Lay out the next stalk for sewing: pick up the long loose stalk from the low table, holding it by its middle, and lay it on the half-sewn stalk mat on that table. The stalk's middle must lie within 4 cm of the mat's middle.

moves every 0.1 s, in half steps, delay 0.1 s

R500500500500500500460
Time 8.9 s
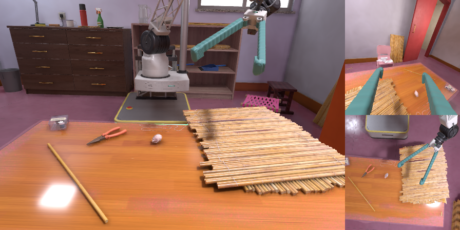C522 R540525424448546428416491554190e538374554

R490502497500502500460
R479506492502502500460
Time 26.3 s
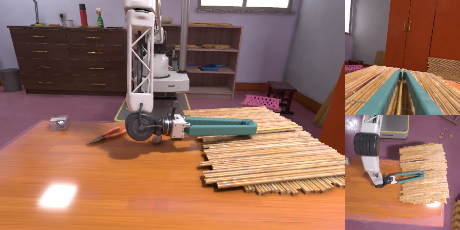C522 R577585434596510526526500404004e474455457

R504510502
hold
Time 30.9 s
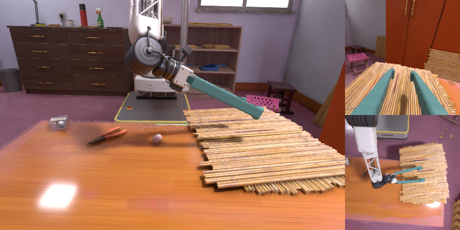C522 R572565433587543523526500403080e476413481

hold
hold
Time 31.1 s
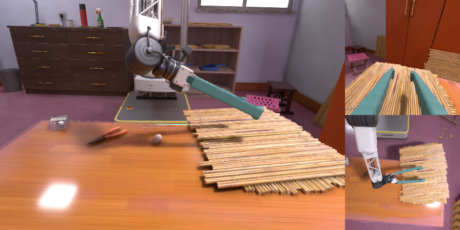C522 R572565433587543523526500403080e476413481

hold
hold
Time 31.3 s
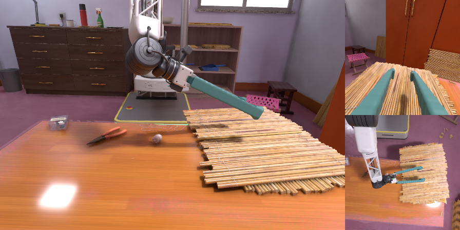C522 R572565433587543523526500403080e476413481

hold
hold
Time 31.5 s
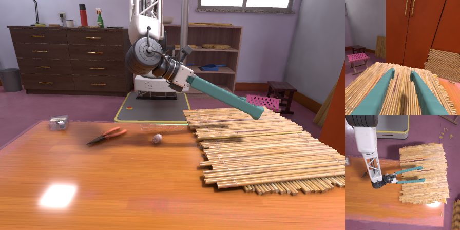C522 R572565433587543523526500403080e476413481

hold
hold
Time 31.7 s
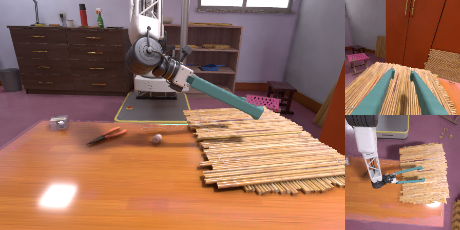C522 R572565433587543523526500403080e476413481

hold
hold
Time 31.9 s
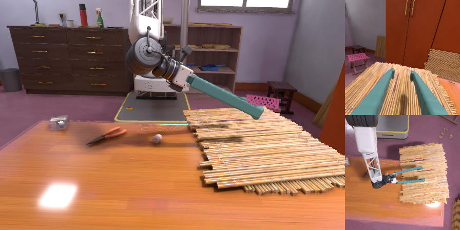C522 R572565433587543523526500403080e476413481

hold
hold
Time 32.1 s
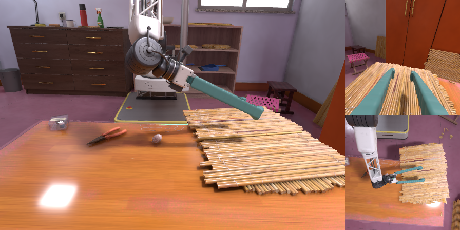C522 R572565433587543523526500403080e476413481

hold
hold
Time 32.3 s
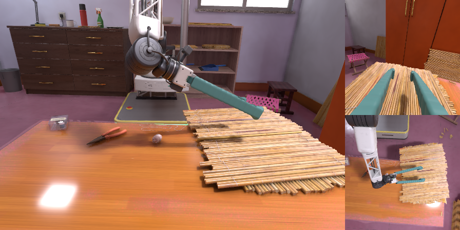C522 R572565433587543523526500403080e476413481

hold
hold
